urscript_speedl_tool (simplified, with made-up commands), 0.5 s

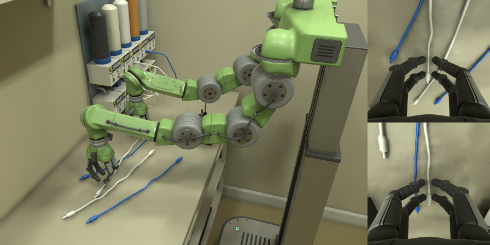R -193 824 1237, 0 100 0, -96 0 29, 11, tips 19 -14 146, 18 14 147, -18 13 146, -18 -13 147. L -284 825 933, 0 100 0, 96 0 -28, 11, tips 19 14 146, 18 -13 147, -18 -14 147, -18 14 147. Base. Camera 1691, 0 54 84, 100 -1 0

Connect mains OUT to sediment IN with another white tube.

right: speedl(in_tool([-0.009, 0.001, 0.033, 0.00, 0.00, -0.03]), a=5)
right: rq_move(231)
right: set_thumb([0.000, 0.000, 0.000])
right: set_index([0.000, 0.000, 0.000])
right: set_middle([0.000, 0.000, 0.000])
right: set_ring([0.000, 0.000, 0.000])
left: speedl(in_tool([-0.010, -0.003, 0.033, 0.00, 0.00, 0.00]), a=5)
left: rq_move(232)
left: set_thumb([0.000, 0.000, 0.000])
left: set_index([0.000, 0.000, 0.000])
left: set_middle([0.000, 0.000, 0.000])
left: set_ring([0.000, 0.000, 0.000])
set_base([0.000, 0.000, 0.000])
